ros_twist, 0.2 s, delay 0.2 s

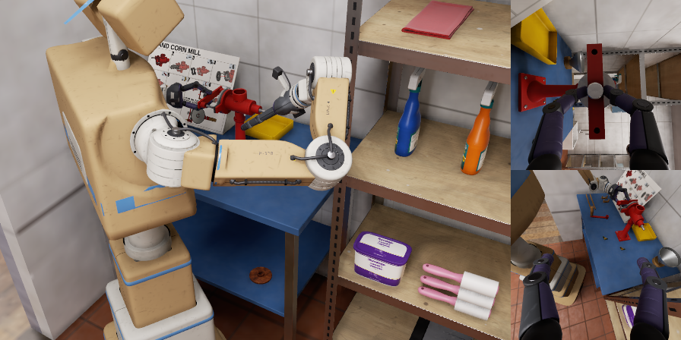R 355 -28 416, -18 76 -63, 96 28 7, 126, tips 0 -74 146, 0 74 147. L 409 528 200, 87 -50 -3, 2 -2 100, 18, tips 0 18 145, 0 -17 146. Base. Camera -214 -1123 1104, 36 74 -57, 89 -45 -2

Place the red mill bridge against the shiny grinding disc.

right_twist: {linear: {x: 0.000, y: 0.000, z: 0.000}, angular: {x: 0.00, y: 0.00, z: 0.00}}
right_gripper: {position: 0.126}
right_thumb: {thumb_x: 0.000, thumb_y: 0.000, thumb_z: 0.000}
right_index: {index_x: 0.000, index_y: 0.000, index_z: 0.000}
left_twist: {linear: {x: 0.002, y: -0.003, z: 0.001}, angular: {x: 0.00, y: 0.00, z: 0.00}}
left_gripper: {position: 0.003}
left_thumb: {thumb_x: 0.000, thumb_y: 0.000, thumb_z: 0.000}
left_index: {index_x: 0.000, index_y: 0.000, index_z: 0.000}
cmd_vel: {linear: {x: 0.000, y: 0.000}, angular: {z: 0.00}}
